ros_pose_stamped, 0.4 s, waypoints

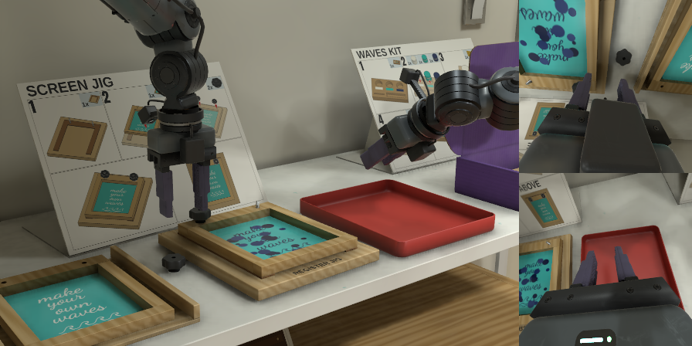R 458 -133 123, 78 13 -62, 17 -99 0, 34. L 469 231 91, 0 0 -100, -8 100 0, 50. Base. Camera -548 622 450, 85 -44 -27, -46 -89 -1
right_pose: {position: {x: 0.4583, y: -0.1331, z: 0.1233}, orientation: {x: -0.896, y: -0.075, z: -0.437, w: 0.035}}
right_gripper: {position: 0.0342}
left_pose: {position: {x: 0.4688, y: 0.2306, z: 0.0906}, orientation: {x: 0.039, y: -0.999, z: -0.002, w: 0.000}}
left_gripper: {position: 0.0498}
base: {forward: 0.0000, left: 0.0000, turn_left: 0.000}

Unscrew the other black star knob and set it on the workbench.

right_pose: {position: {x: 0.4584, y: -0.1335, z: 0.1236}, orientation: {x: -0.896, y: -0.075, z: -0.437, w: 0.035}}
left_pose: {position: {x: 0.4878, y: 0.2121, z: 0.0989}, orientation: {x: -0.395, y: -0.919, z: -0.002, w: 0.000}}
base: {forward: 0.0000, left: -0.0002, turn_left: 0.000}
